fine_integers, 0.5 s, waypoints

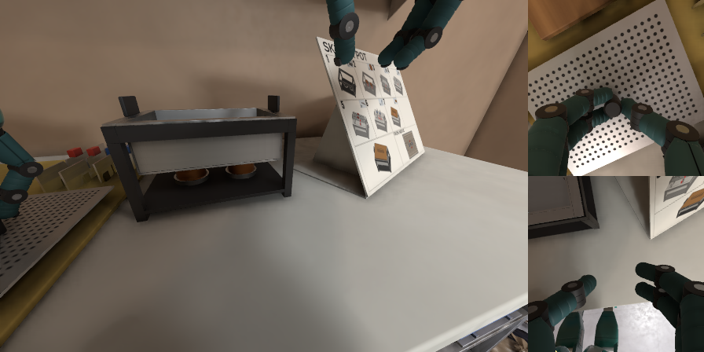R 376 -161 216, 20 0 -98, 0 -100 0, 40, tips 0 -29 145, 12 28 147, -12 28 147. L 402 255 55, 8 15 -98, 89 -45 1, 7, tips 0 12 145, 12 -11 147, -12 -13 146. Base. Camera 191 -17 177, 89 -17 -43, -19 -98 0
37603,-16057,21585,31254,30,3111,3989,0,-2909,14501,1152,2792,14657,-1152,2787,14675,40242,25510,5543,-25942,-15998,-2332,692,0,1194,14514,1152,-1143,14660,-1151,-1274,14594,0,0,0

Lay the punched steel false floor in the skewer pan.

37503,-16040,21574,31255,29,3117,3978,0,-2920,14498,1151,2761,14649,-1152,2798,14669,40147,25448,16290,-25945,-15990,-2349,0,0,-761,13462,1152,563,13926,-1152,186,13958,1,21,2
